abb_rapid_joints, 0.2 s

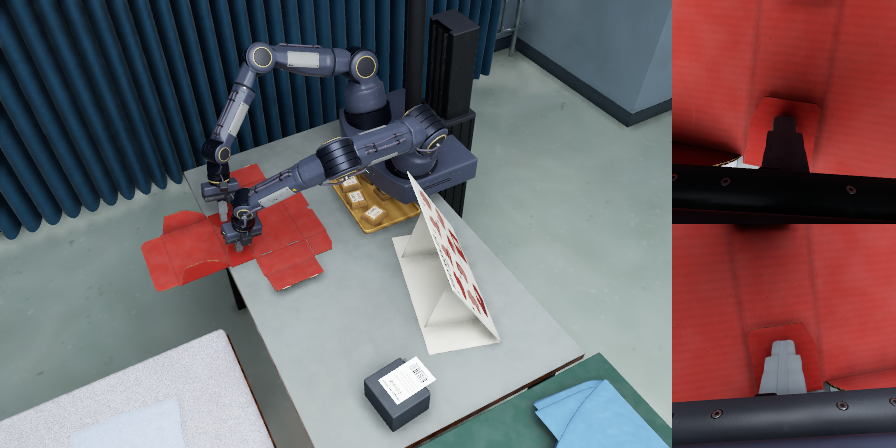R joints 1 72 16 63 -33 40 -63, 640 -42 804, 17 25 -95, 98 -4 17, 0. L joints 11 70 23 67 -42 41 -63, 639 104 803, 18 -25 -95, -98 -5 -17, 0. Torso joints 541. Base. Camera 827 1350 2132, -26 -64 -72, -90 43 -6
T_ROB_R: MoveAbsJ [0.7,71.8,16.0,63.2,-33.1,40.3,-63.3], vmax, fine, tool0;
T_ROB_R: g_MoveTo 0.0;
T_ROB_L: MoveAbsJ [10.8,69.5,23.4,66.8,-41.8,41.5,-63.4], vmax, fine, tool0;
T_ROB_L: g_MoveTo 0.0;
Set_torso [541.4];
Set_base [0.0,0.0,0.0];

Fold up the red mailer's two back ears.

T_ROB_R: MoveAbsJ [0.6,72.5,15.8,62.8,-33.2,39.8,-63.3], vmax, fine, tool0;
T_ROB_R: g_MoveTo 0.1;
T_ROB_L: MoveAbsJ [10.8,70.3,23.1,66.4,-41.9,41.0,-63.4], vmax, fine, tool0;
Set_base [-0.2,0.0,0.0];
